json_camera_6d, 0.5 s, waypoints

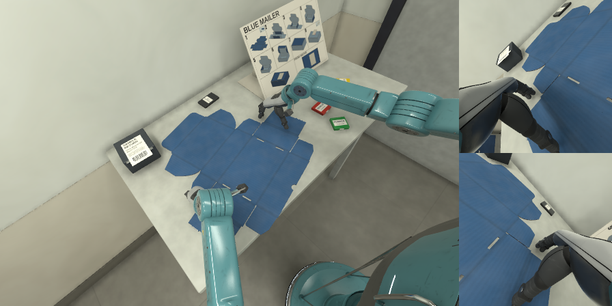R 169 -126 859, 16 61 78, -74 -45 51, 96, tips 15 -12 123, 21 106 124, 4 106 125. L -69 172 680, 15 61 77, 73 46 -51, 96, tips 15 12 123, 21 -106 124, 4 -106 125. Base. Camera 675, -10 -57 -82
{"right": {"position": [0.169, -0.126, 0.859], "rotation": [-0.658, 0.653, -0.376, -0.735, -0.449, 0.508], "gripper": 0.096, "thumb": [0.015, -0.012, 0.123], "index": [0.021, 0.106, 0.124], "middle": [0.004, 0.106, 0.125]}, "left": {"position": [-0.069, 0.172, 0.680], "rotation": [0.665, -0.644, 0.379, 0.731, 0.456, -0.508], "gripper": 0.096, "thumb": [0.015, 0.012, 0.123], "index": [0.021, -0.106, 0.124], "middle": [0.004, -0.106, 0.125]}, "base": [0.000, 0.000, 0.000]}

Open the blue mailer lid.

{"right": {"position": [0.188, -0.095, 0.851], "rotation": [-0.672, 0.643, -0.368, -0.724, -0.465, 0.509], "gripper": 0.096, "thumb": [0.015, -0.012, 0.123], "index": [0.021, 0.106, 0.124], "middle": [0.004, 0.106, 0.125]}, "left": {"position": [-0.048, 0.185, 0.684], "rotation": [0.675, -0.640, 0.367, 0.721, 0.467, -0.512], "gripper": 0.096, "thumb": [0.015, 0.012, 0.123], "index": [0.021, -0.106, 0.124], "middle": [0.004, -0.106, 0.125]}, "base": [0.000, 0.000, 0.000]}
